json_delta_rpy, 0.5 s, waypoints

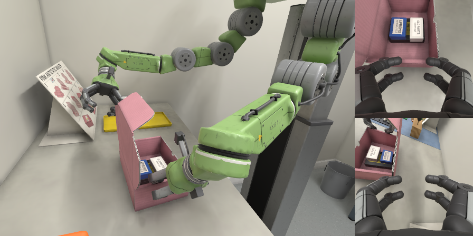R 678 -11 164, 8 79 -60, 93 16 34, 43, tips 18 -30 130, 18 29 130, -18 30 130, -18 -30 131. L 489 260 64, 11 -62 -78, -99 -17 -1, 44, tips 19 30 131, 18 -30 131, -18 -29 131, -18 29 131. Base. Camera 598 630 410, -26 -89 -39, -97 25 7

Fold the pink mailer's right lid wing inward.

{"right": {"position": {"x": -43.4, "y": 12.4, "z": -5.8}, "rotation": {"roll": -1.0, "pitch": 5.5, "yaw": 0.0}, "thumb": {"thumb_x": 0.0, "thumb_y": 0.3, "thumb_z": -0.1}, "index": {"index_x": 0.0, "index_y": 0.4, "index_z": 0.0}, "middle": {"middle_x": 0.0, "middle_y": 0.6, "middle_z": 0.0}, "ring": {"ring_x": 0.0, "ring_y": -0.1, "ring_z": -0.1}}, "left": {"position": {"x": -1.5, "y": -1.6, "z": -8.7}, "rotation": {"roll": 0.2, "pitch": 0.9, "yaw": 0.1}, "grip": 0.45, "thumb": {"thumb_x": -0.1, "thumb_y": 3.5, "thumb_z": 2.5}, "index": {"index_x": 0.0, "index_y": -9.0, "index_z": 4.0}, "middle": {"middle_x": 0.0, "middle_y": -0.3, "middle_z": -0.6}, "ring": {"ring_x": 0.0, "ring_y": 0.4, "ring_z": -0.5}}, "base": {"forward": 0.2, "left": 0.2, "turn_left": 0.0}}
